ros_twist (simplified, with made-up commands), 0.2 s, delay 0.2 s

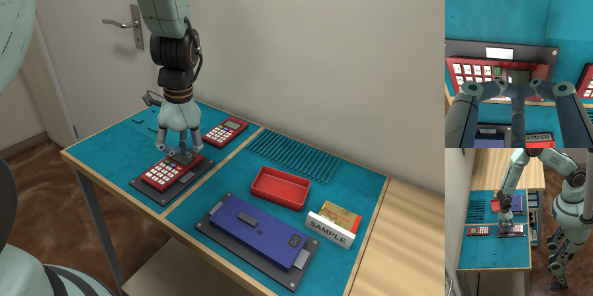R 408 141 44, 1 1 -100, 90 -44 0, 0, tips 0 -6 132, 5 3 132, -5 2 132. Base. Camera 21 -230 471, 66 44 -61, 58 -82 4

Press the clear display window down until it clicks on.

twist: {linear: {x: -0.092, y: 0.005, z: 0.123}, angular: {x: 0.00, y: 0.00, z: 0.00}}
gripper: {position: 0.019}
thumb: {thumb_x: 0.000, thumb_y: -0.155, thumb_z: 0.070}
index: {index_x: 0.175, index_y: 0.100, index_z: 0.100}
middle: {middle_x: -0.175, middle_y: 0.100, middle_z: 0.100}
cmd_vel: {linear: {x: 0.000, y: 0.000}, angular: {z: 0.00}}
